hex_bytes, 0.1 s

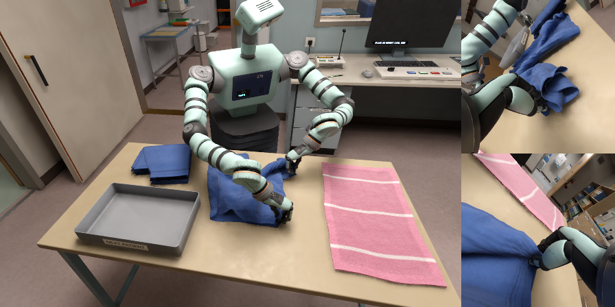R 128 633 493, 5 100 -2, 93 -6 -36, 0, tips 12 30 104, 18 40 105, 3 38 106. L 200 621 707, -3 100 -1, 94 4 35, 0, tips 12 -30 105, 18 -41 105, 4 -41 105. Base. Camera 653, -3 60 80, 100 5 0

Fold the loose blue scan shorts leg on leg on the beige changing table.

7FA7FD7BA800800800FFF80080080080080080080080080081D8267837F180E794FFF800800800800800800800800800800800800
